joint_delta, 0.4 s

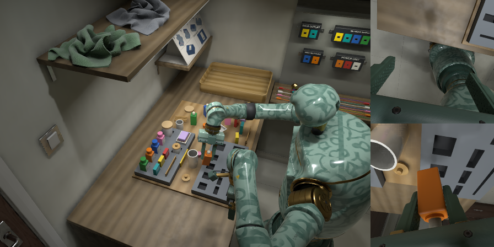R joints 77 15 -53 99 -143 116 102, 498 27 133, 1 46 -89, -93 -32 -17, 33. L joints 145 70 -101 139 164 -121 112, 318 266 230, 0 0 -100, 0 -100 0, 110. Torso joints 238. Base. Camera 267 797 1058, 29 -68 -67, -93 -37 -3

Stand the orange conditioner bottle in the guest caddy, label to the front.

R460466470493486430753495 L502500501499503499501500 T499 B500500500
